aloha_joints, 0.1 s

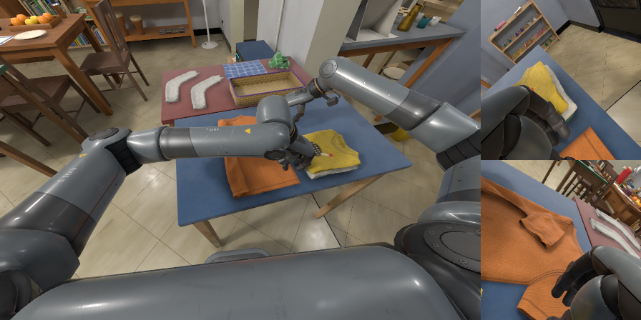R joints 49 70 -44 96 105 -64 -41, 602 -250 62, 0 -1 -100, 37 93 -1, 23, tips 17 27 123, 25 67 125, 6 67 124, -14 67 121. L joints 69 22 -70 112 65 -64 15, 383 -203 64, -1 5 -100, -6 100 5, 24, tips 17 -26 124, 25 -66 125, 6 -67 125, -14 -67 121. Torso joints 534. Camera 122 -8 498, 57 -6 -82, -10 -99 0
[1.213, 0.376, -1.215, 1.953, 1.136, -1.124, 0.266, 0.25, 0.017, -0.026, 0.124, 0.025, -0.066, 0.125, 0.006, -0.067, 0.125, -0.014, -0.067, 0.121, 0.860, 1.229, -0.776, 1.669, 1.833, -1.115, -0.711, 0.24, 0.017, 0.027, 0.123, 0.025, 0.067, 0.125, 0.006, 0.067, 0.124, -0.014, 0.067, 0.121, 0.534]

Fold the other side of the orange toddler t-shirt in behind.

[1.171, 0.365, -1.249, 1.982, 1.029, -1.094, 0.364, 0.24, 0.017, -0.026, 0.124, 0.025, -0.067, 0.125, 0.006, -0.067, 0.125, -0.014, -0.067, 0.121, 0.854, 1.205, -0.790, 1.656, 1.804, -1.091, -0.697, 0.24, 0.017, 0.027, 0.123, 0.025, 0.067, 0.125, 0.006, 0.067, 0.125, -0.014, 0.067, 0.121, 0.534]
